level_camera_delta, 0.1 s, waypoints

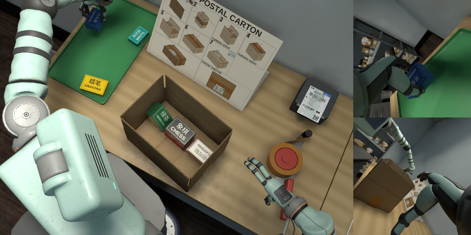R 232 1039 202, -39 81 42, -46 -58 68, 81, tips 13 -31 88, 18 110 90, 4 111 91. L -275 1140 813, -3 98 -21, 93 -5 -35, 47, tips 13 -9 105, 18 -69 105, 3 -69 105. Base. Camera 1245, 1 94 35, 100 -1 0

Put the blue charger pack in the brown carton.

R501500500500500500500t500500501i500500500m500499500 L539459438499544500486t500490499i500507499m500504499 B500500500
